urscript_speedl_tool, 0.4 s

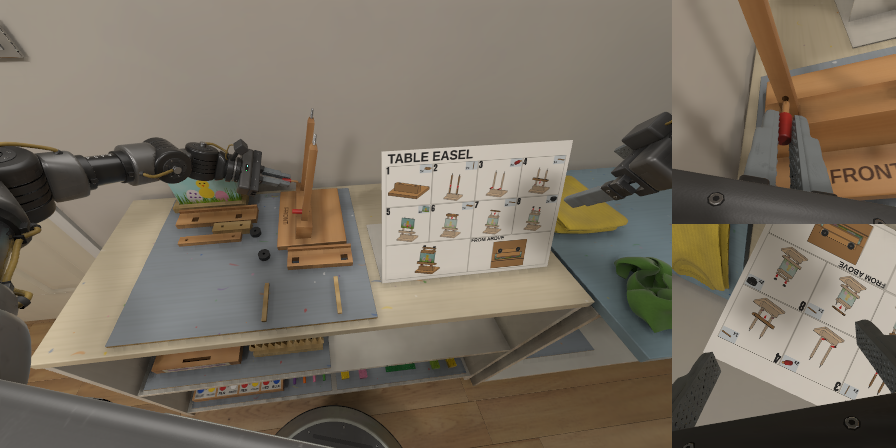R 430 246 339, 9 82 57, -73 44 -52, 110. L -140 431 571, 88 43 22, -1 47 -88, 11. Camera 1301, 0 73 68, 100 0 0

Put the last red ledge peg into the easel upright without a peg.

speedl(in_tool([0.000, 0.000, 0.000, 0.00, 0.00, 0.00]), a=5) # right
rq_move(0) # right
speedl(in_tool([-0.003, 0.002, 0.001, 0.01, 0.01, 0.02]), a=5) # left
rq_move(254) # left
